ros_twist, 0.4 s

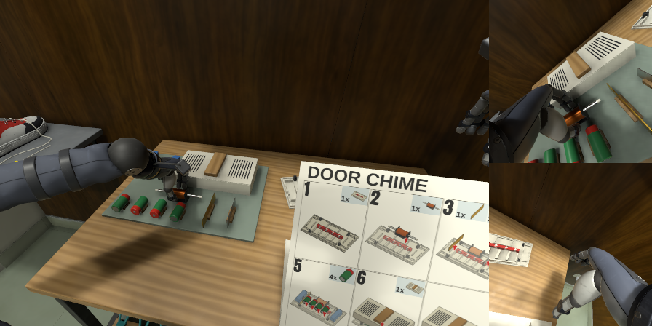R 631 -227 1042, 0 0 -100, 100 0 0, 96, tips 15 -12 123, 21 106 124, 4 106 125, -13 107 122, -28 104 102. L 509 381 818, 4 1 -100, -99 -17 -4, 33, tips 15 -23 124, 23 -71 125, 6 -71 125, -10 -40 66, -22 -39 59. Head 22 36. Camera 131 32 1264, 75 30 -59, 37 -93 0

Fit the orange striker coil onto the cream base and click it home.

right_twist: {linear: {x: 0.000, y: 0.000, z: 0.000}, angular: {x: 0.00, y: 0.00, z: 0.00}}
right_gripper: {position: 0.096}
right_thumb: {thumb_x: 0.000, thumb_y: 0.000, thumb_z: 0.000}
right_index: {index_x: 0.000, index_y: 0.000, index_z: 0.000}
right_middle: {middle_x: 0.000, middle_y: 0.000, middle_z: 0.000}
right_ring: {ring_x: 0.000, ring_y: 0.000, ring_z: 0.000}
right_little: {little_x: 0.000, little_y: 0.000, little_z: 0.000}
left_twist: {linear: {x: 0.002, y: 0.001, z: -0.003}, angular: {x: 0.00, y: 0.00, z: 0.00}}
left_gripper: {position: 0.026}
left_thumb: {thumb_x: 0.000, thumb_y: -0.011, thumb_z: 0.000}
left_index: {index_x: 0.000, index_y: 0.011, index_z: 0.000}
left_middle: {middle_x: 0.000, middle_y: 0.010, middle_z: 0.000}
left_ring: {ring_x: 0.000, ring_y: 0.000, ring_z: 0.000}
left_little: {little_x: 0.000, little_y: 0.000, little_z: 0.000}
head: {pan: 0.00, tilt: 0.00}
